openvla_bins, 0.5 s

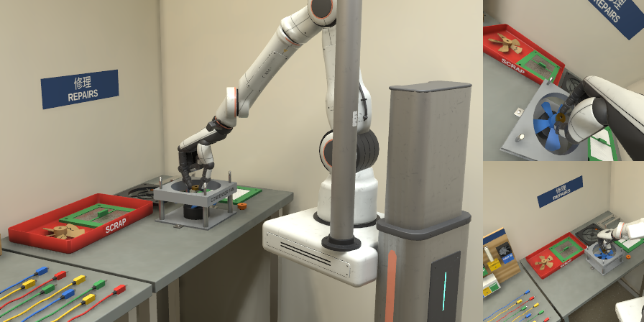R -138 70 1905, -1 97 23, -85 -13 51, 10, tips 22 44 176, 22 87 178, 9 64 90, -15 60 80, -31 59 73. Base. Camera 605, 0 -97 -23

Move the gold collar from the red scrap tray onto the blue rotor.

128 142 132 128 128 128 0 128 128 128 128 128 128 128 128 128 128 128 128 128 128 128 128 128 128
